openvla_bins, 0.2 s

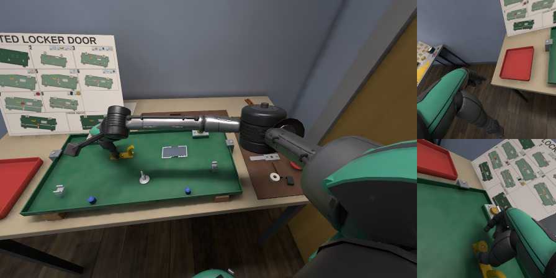R -332 37 566, -16 64 75, -78 -55 30, 30, tips 12 13 125, 15 73 126, 6 43 74, -10 40 66, -21 39 59. L -534 131 167, -5 70 71, 76 49 -43, 96, tips 15 12 123, 21 -106 124, 4 -106 125, -13 -107 122, -28 -104 102. Base. Head -30 40. Camera 497, 5 -71 -70

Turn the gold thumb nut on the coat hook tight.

121 127 129 128 128 128 42 130 129 128 128 128 128 128 128 128 128 128 128 128 128 128 128 128 128 128 128 128 255 128 128 128 128 128 128 128 128 128 128 128 128 128 128 128 128 128 128 128 128
